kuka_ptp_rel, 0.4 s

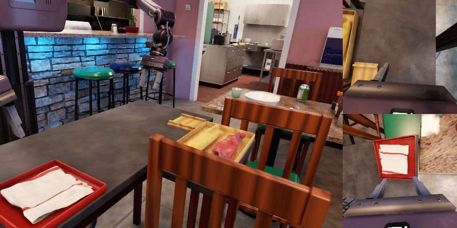R joints 101 63 -122 96 -59 15 -58, 472 -311 144, 0 26 -97, 2 -97 -26, 71. L joints 91 84 -112 112 -59 15 -152, 380 303 147, 0 -42 -91, -100 -1 0, 60. Torso joints 811. Base. Camera 964 -519 379, -46 82 -33, 85 51 8

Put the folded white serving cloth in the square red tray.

R: PTP_REL {A1 3.44, A2 7.32, A3 1.86, A4 12.07, A5 -4.67, A6 -3.39, A7 3.94}
R: GRIP(110.0)
L: PTP_REL {A1 1.91, A2 4.72, A3 2.58, A4 7.83, A5 -3.80, A6 -1.11, A7 3.45}
L: GRIP(110.0)
